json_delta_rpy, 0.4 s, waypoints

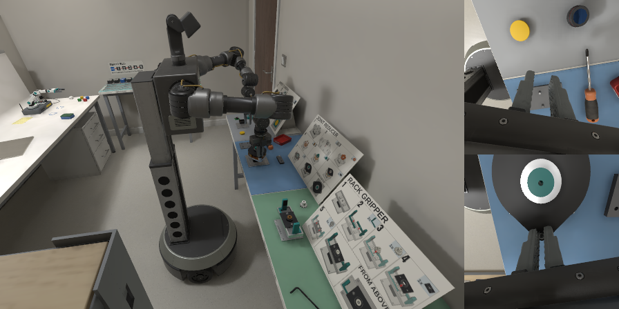R 424 -70 87, 0 0 -100, 97 24 0, 9. L 419 286 116, 0 0 -100, 93 -37 0, 22. Base. Camera 167 -1154 818, 8 83 -55, 99 -12 -4

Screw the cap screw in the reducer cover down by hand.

{"right": {"position": {"x": 0.3, "y": -0.9, "z": -0.2}, "rotation": {"roll": -0.2, "pitch": -0.1, "yaw": -53.6}, "grip": 0.07}, "left": {"position": {"x": 0.5, "y": -0.4, "z": 0.2}}}
